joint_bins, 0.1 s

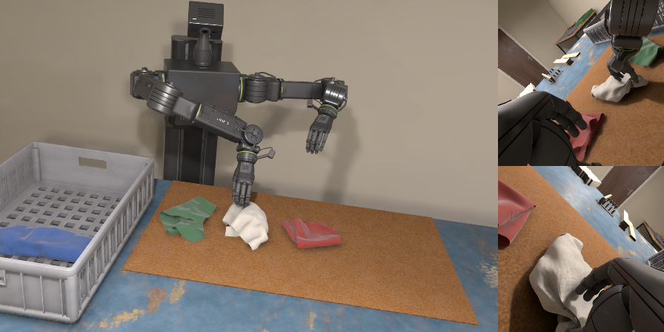R joints 101 -4 -113 84 63 -81 113, 540 88 51, 7 -2 -100, 95 -31 7, 47, tips 12 10 105, 17 69 106, 3 70 107, -12 69 104, -24 67 94. L joints 94 92 -80 119 105 -56 -11, 448 323 187, 13 -11 -99, -78 61 -17, 40, tips 13 -13 104, 18 -66 105, 3 -65 105, -11 -66 102, -23 -68 92. Torso joints 620. Base. Camera 1890 -299 807, -88 25 -41, 23 97 10

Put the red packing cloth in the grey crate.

130 128 127 129 130 128 129 176 128 128 128 128 128 128 128 128 128 128 130 127 129 129 127 128 128 128 128 128 128 128 127 128 128 128 128 128 128 128 128 128 128 128 128 128 128 128 128 128 128 128
